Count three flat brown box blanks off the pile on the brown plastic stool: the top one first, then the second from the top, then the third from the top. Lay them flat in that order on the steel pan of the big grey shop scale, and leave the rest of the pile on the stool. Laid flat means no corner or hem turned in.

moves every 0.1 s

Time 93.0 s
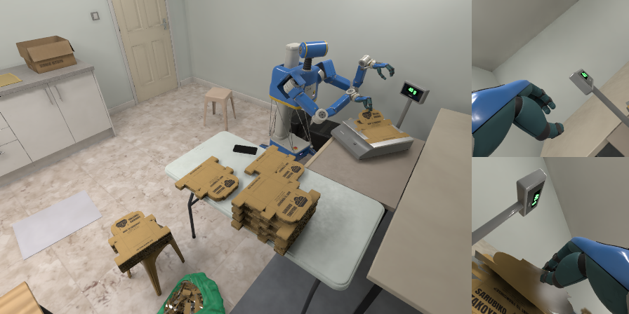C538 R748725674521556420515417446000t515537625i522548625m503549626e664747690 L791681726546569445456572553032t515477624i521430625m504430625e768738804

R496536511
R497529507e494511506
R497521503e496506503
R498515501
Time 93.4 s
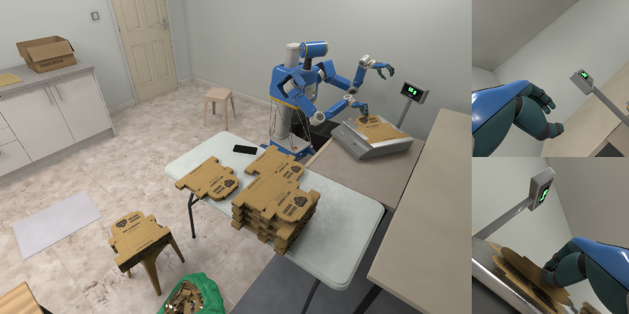C538 R748738677521556420514417446000t515537625i522548625m503549626e661752692 L791681726546569445456572553032t515477624i521430625m504430625e768737804

hold
R499502500
hold
hold
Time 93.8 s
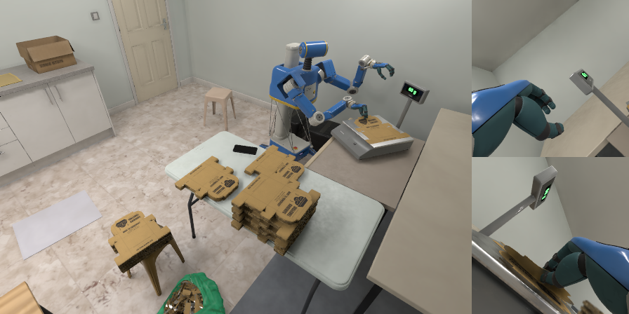C538 R748741677521556420515417446000t515537625i522548625m503549626e660753693 L791681726546569445456572553032t515477624i521430625m504430625e768738804

hold
hold
hold
R499497500 L498498499
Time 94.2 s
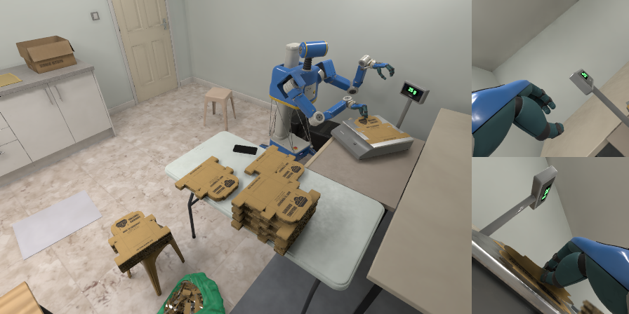C538 R748741677521556420515417446000t515537625i522548625m503549626e660753693 L791681726546569445456572553032t515477624i521430625m504430625e768738804

hold
hold
L498499500
hold
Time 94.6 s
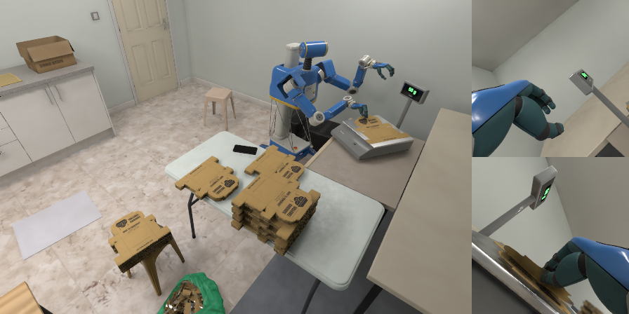C538 R748740677521556420515417446000t515537625i522548625m503549626e660753693 L790681725546569445456572553032t515477624i521430625m504430625e768737804

hold
R498496500t501513496i499495498m501497498
R498494500t501502498i500507501m501507499
R499492501t500491499i500516501m501514500
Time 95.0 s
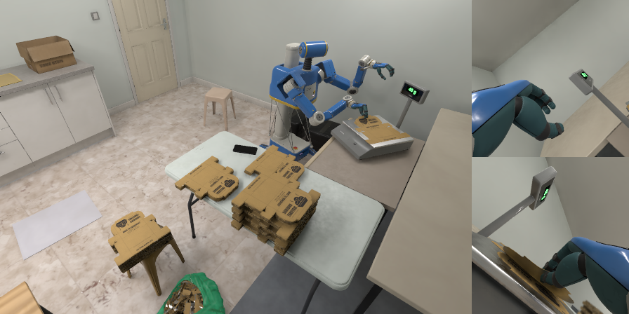C538 R747739677521556420515417446000t515537625i521549625m504551626e660752693 L790681725546569445456572553032t515477624i521430625m504430625e768738804

R499492502t500487499i500520501m500516499
R497492505t500486500i499518500m500514500
R496492508t500492500i500510499m500509500
R495492513t500497500
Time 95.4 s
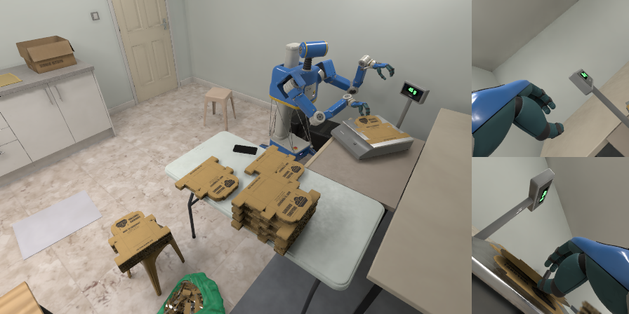C538 R747737679521556420515417446030t515524624i521569626m504568625e661752693 L790681725546569445456572553032t515477624i521430625m504430625e768738804

R493490517
R490483515
R486473509501500500500e504498503
R479464498503500501500e500500500
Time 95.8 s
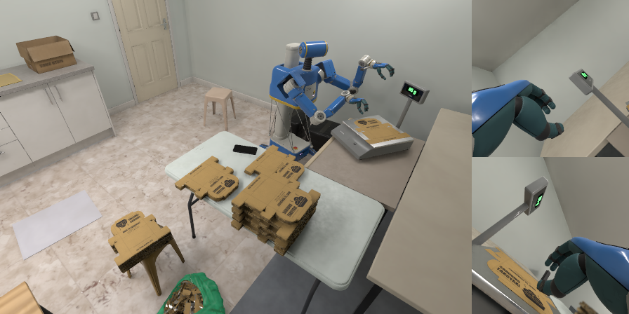C538 R745732684521556420515417446032t515523624i521570625m504570626e663751694 L790681725546569445456572553032t515477624i521430625m504430625e768738804

R473460488505500501500
R466460477505499501500
R462463470504497501500 L498498500
R460466467503494501500e478497471
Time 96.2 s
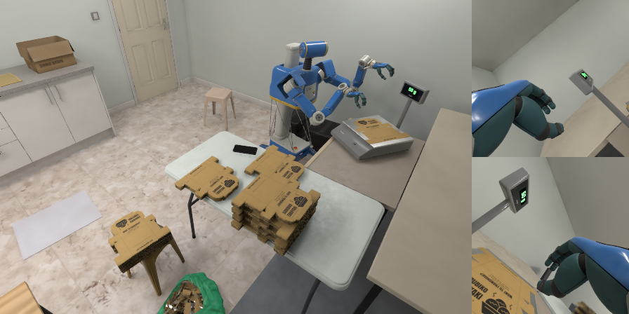C538 R732716677522562425517422440032t515523624i521570625m504570626e659751689 L790681725546569444456572553032t515477624i521430625m504430625e768738804

R460468466502493501500e474497471
R459470465502492501500e470494468
R458471464502492501500e468493469
R458472464502492501500e468495474
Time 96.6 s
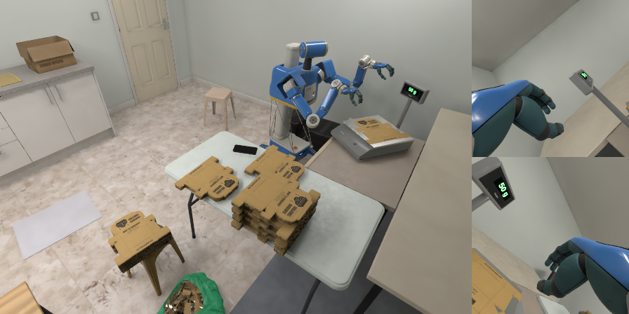C538 R715704664529565430526424440032t515523624i521570625m504570626e647749676 L790681725546569444456572553032t515477624i521430625m504430625e768738804

R459472464502491501500e468497479
R459472464501491501500
R458473464501491501500
R458474463501491501500
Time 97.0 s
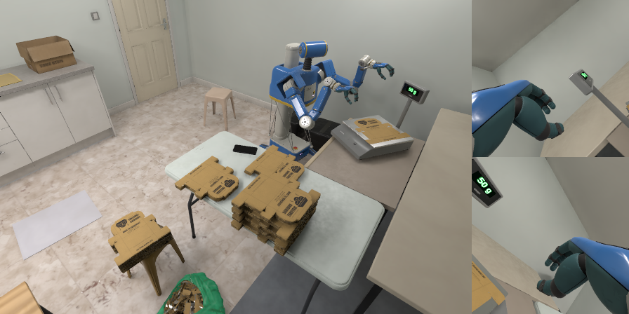C538 R701694651536567435533426442032t515523624i521570625m504570626e634748669 L790681725546569444456572553032t515477624i521430625m504430625e768738804

R460474464502490500500
R463476467502491500500
R467479471501492500500
R474484477500494500500
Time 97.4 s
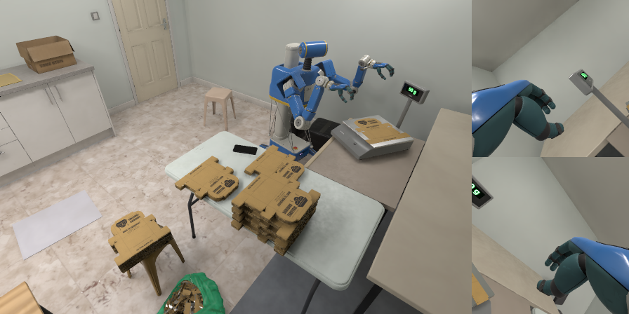C538 R684684637544569443542428446032t515523624i521570625m504570626e625745665 L790681725546569445456572553032t515477624i521430625m504430625e768738804

R480488483500496500500
R489493491
R495496497
R499498500500500500500
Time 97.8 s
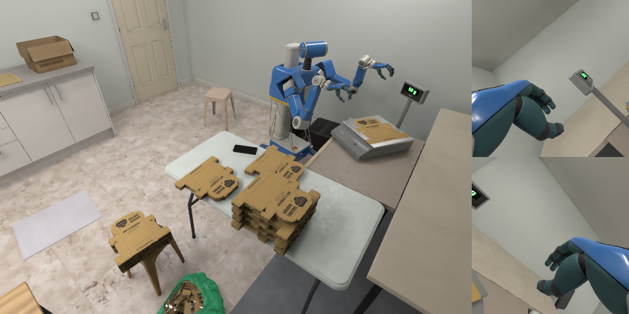C538 R679681632547569445544428447032t515523624i521570625m504570626e622744663 L790681725546569445456572553032t515477624i521430625m504430625e768738804

hold
hold
R499499501 B499499500
B495496500
B489492500
